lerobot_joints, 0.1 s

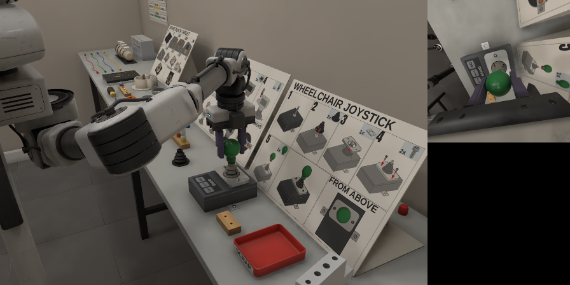R joints 87 107 -77 115 111 -94 133, 616 -181 123, -1 1 -100, 98 -21 -1, 46. Torso joints 516. Base. Camera 124 -840 541, 50 75 -43, 82 -57 -4
{"j1.pos": 86.6, "j2.pos": 106.8, "j3.pos": -77.0, "j4.pos": 115.1, "j5.pos": 111.3, "j6.pos": -94.5, "j7.pos": 133.2, "grip.pos": 42, "t1.pos": 515.8, "forward.pos": 0.0, "left.pos": 0.0, "turn_left.pos": 0.0}

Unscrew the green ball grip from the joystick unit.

{"j1.pos": 85.7, "j2.pos": 103.1, "j3.pos": -74.6, "j4.pos": 115.1, "j5.pos": 108.8, "j6.pos": -98.0, "j7.pos": 104.0, "grip.pos": 33, "t1.pos": 514.8, "forward.pos": 0.0, "left.pos": 0.0, "turn_left.pos": 0.0}
